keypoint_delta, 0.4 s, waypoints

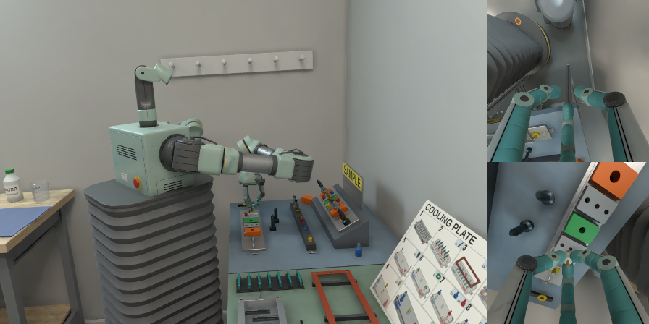R 4 560 1496, 1 100 -1, -100 1 1, 8, tips 0 -12 146, 11 6 145, -10 6 146. L -241 518 1772, 0 100 0, -31 0 95, 23, tips 0 20 147, 17 -10 147, -17 -10 146. Base. Camera 1502, -1 25 97, 100 6 0

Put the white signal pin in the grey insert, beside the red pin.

R494511504491500502506499501t500510495i488493493m512493493 L500500499499499505502499496t500500499i501500501m499499501 B500500500
